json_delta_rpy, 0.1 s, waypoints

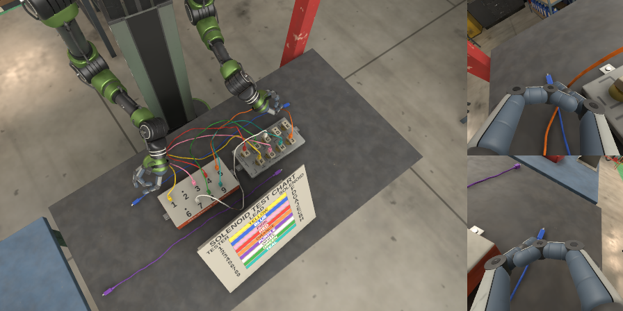R 453 -270 884, 31 -78 -55, -76 -55 35, 1, tips 0 -20 146, 12 -21 98, -12 18 147. L 358 383 881, 4 84 -55, 88 -28 -37, 0, tips 0 19 146, 12 22 98, -12 -18 147. Base. Camera 881 -116 1979, -33 18 -93, 46 89 1

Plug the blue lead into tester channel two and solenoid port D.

{"right": {"position": {"x": 1.9, "y": 0.2, "z": -12.9}, "rotation": {"roll": -4.2, "pitch": -0.7, "yaw": 0.4}, "thumb": {"thumb_x": 0.0, "thumb_y": -0.2, "thumb_z": 0.5}, "index": {"index_x": 0.0, "index_y": 0.1, "index_z": 0.5}, "middle": {"middle_x": 0.0, "middle_y": 0.5, "middle_z": -0.7}}, "left": {"position": {"x": -0.3, "y": 0.1, "z": -12.1}, "rotation": {"roll": 3.8, "pitch": -0.6, "yaw": -1.8}, "index": {"index_x": 0.0, "index_y": -0.3, "index_z": -0.7}, "middle": {"middle_x": 0.0, "middle_y": 0.3, "middle_z": -0.8}}, "base": {"forward": -0.4, "left": 0.1, "turn_left": 0.0}}
